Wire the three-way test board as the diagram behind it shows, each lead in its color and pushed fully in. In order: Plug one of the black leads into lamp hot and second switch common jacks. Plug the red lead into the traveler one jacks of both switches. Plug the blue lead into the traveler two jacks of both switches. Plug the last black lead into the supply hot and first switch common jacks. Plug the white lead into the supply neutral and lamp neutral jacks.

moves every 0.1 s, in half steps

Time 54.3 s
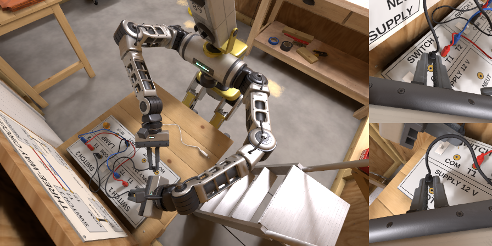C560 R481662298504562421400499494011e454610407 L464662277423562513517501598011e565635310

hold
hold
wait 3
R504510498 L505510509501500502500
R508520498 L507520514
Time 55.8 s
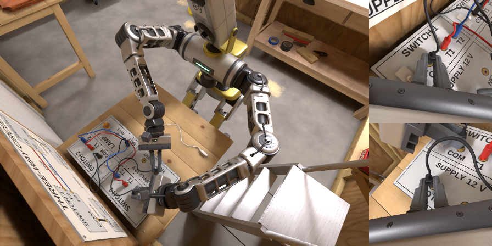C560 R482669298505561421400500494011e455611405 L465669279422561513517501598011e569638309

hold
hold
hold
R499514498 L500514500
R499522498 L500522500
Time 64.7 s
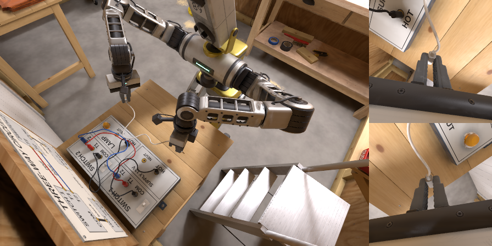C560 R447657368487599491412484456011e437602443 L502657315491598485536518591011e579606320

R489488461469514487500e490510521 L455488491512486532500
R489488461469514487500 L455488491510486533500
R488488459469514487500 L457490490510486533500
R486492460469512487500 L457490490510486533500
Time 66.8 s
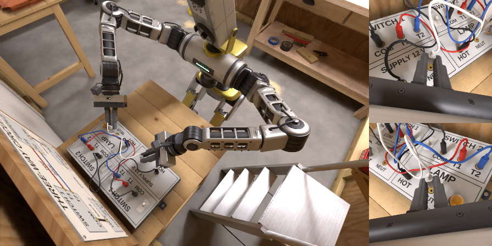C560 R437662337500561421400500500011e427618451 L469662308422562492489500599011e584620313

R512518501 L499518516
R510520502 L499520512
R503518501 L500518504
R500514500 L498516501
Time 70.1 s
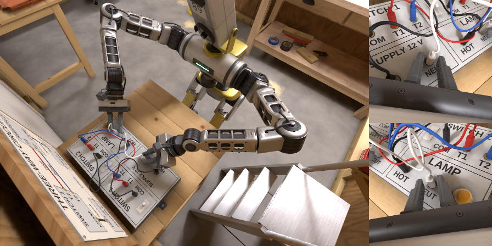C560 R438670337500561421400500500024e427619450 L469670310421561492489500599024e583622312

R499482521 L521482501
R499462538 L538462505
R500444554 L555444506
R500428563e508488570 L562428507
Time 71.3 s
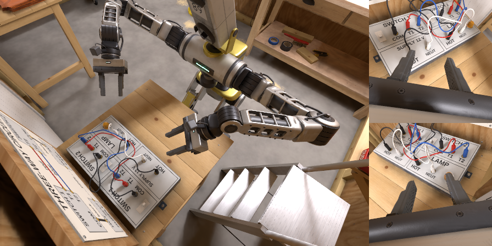C560 R438641361500561421400500500054e430618476 L493642312421561491489500599054e607621318

hold
hold
hold
hold
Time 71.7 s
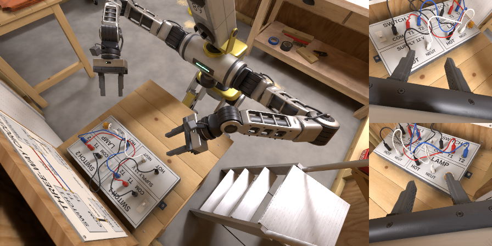C560 R438641361500561421400500500054e430618475 L492642312421561491489500599054e607621318

hold
hold
hold
hold
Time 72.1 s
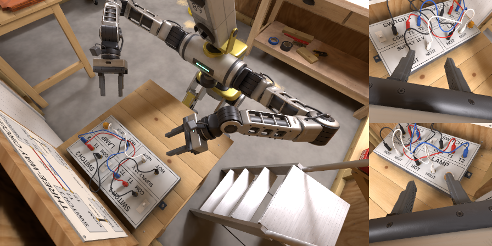C560 R438641361500561421400500500054e430618475 L492642312421561491489500599054e607621318

done
